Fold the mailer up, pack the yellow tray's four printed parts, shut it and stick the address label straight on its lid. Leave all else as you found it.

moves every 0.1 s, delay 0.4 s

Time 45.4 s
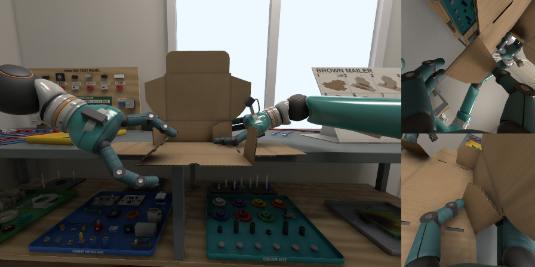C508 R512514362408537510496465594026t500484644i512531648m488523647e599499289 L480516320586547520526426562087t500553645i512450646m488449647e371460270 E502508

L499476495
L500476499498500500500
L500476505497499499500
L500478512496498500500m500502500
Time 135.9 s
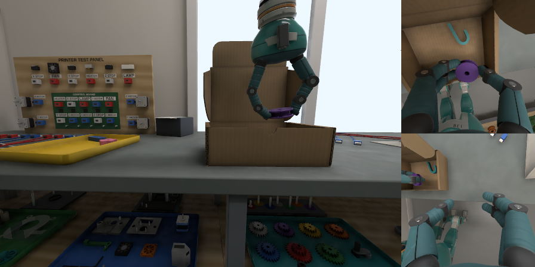C508 R590471305482592534598518503053t500464646i512535647m488534646e636443224 L537495324515599508596488477032t500524645i512478646m488474646e456433303 E502508

L500512500
hold
hold
hold
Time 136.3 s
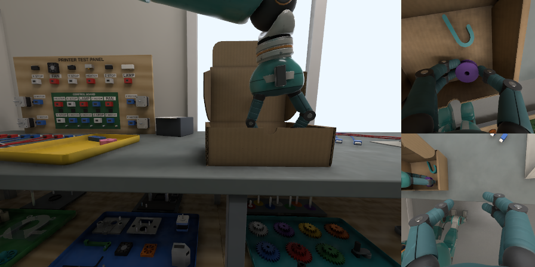C508 R591471305482592534598518503053t500464646i512535647m488534646e636443223 L537510324515599508596488477032t500524645i512478646m488474646e457440305 E502508

hold
Lt500492498i500505499m500509498
Lt500497499i500502499m500503499
Lt500501500i500499500m500499500
Lt500502500i500498500m500498500
Lt500503500i500497500m500497500
Lt500504500i500496500m500496500
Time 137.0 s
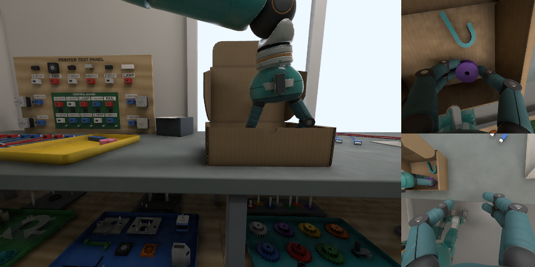C508 R590471305482592534598518503053t500464646i512535647m488534646e636443223 L537511324515599508596488477032t500525645i512478646m488474646e457441306 E502508

Lt500505500i500493500m500495500
Lm500497500
Lm500499500
Lt500502500
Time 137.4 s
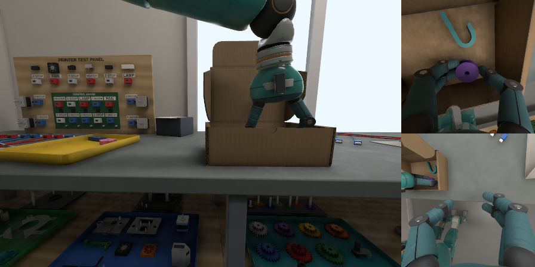C508 R590471305482592534598518503053t500464646i512535647m488534646e636443223 L537511324515599508596488477037t500527645i512476646m488471646e457441306 E502508

L500499500
L500491500
L500481500
L500471500e499484495
